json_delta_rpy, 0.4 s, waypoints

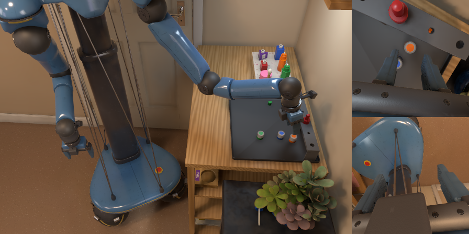R 148 -225 727, -14 2 -99, -35 -94 3, 94. L 544 602 913, 9 27 -96, 97 -26 2, 42. Base. Camera 1098 -107 1821, -65 25 -72, 40 91 -5

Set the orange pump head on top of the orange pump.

{"right": {"position": {"x": 0.0, "y": 0.2, "z": -0.2}}, "left": {"position": {"x": 4.9, "y": 17.6, "z": -67.3}, "rotation": {"roll": -1.2, "pitch": 1.3, "yaw": -0.3}}}
